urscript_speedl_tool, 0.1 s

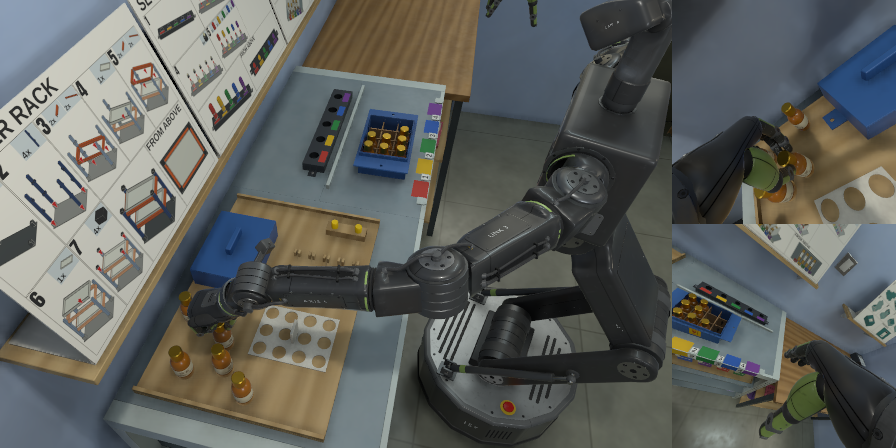R 461 610 1261, 0 100 0, -88 0 48, 96, tips 15 -12 123, 21 106 124, 4 106 125, -13 107 122, -28 104 102. L -231 866 498, 0 100 1, 97 0 -24, 17, tips 16 -32 124, 24 -64 125, 6 -64 125, -10 -40 61, -21 -39 55. Base. Camera 1778, 0 75 66, 100 0 0

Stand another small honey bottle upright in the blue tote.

speedl(in_tool([0.000, 0.000, 0.000, 0.00, 0.00, 0.00]), a=5) # right
rq_move(0) # right
set_thumb([0.000, 0.000, 0.000]) # right
set_index([0.000, 0.000, 0.000]) # right
set_middle([0.000, 0.000, 0.000]) # right
set_ring([0.000, 0.000, 0.000]) # right
set_little([0.000, 0.000, 0.000]) # right
speedl(in_tool([0.000, 0.000, 0.000, 0.00, 0.00, 0.00]), a=5) # left
rq_move(250) # left
set_thumb([-0.011, 0.036, 0.013]) # left
set_index([-0.002, -0.016, 0.000]) # left
set_middle([0.003, -0.010, 0.002]) # left
set_ring([0.001, 0.001, -0.010]) # left
set_little([-0.006, -0.001, -0.013]) # left
set_base([0.000, 0.000, 0.00])
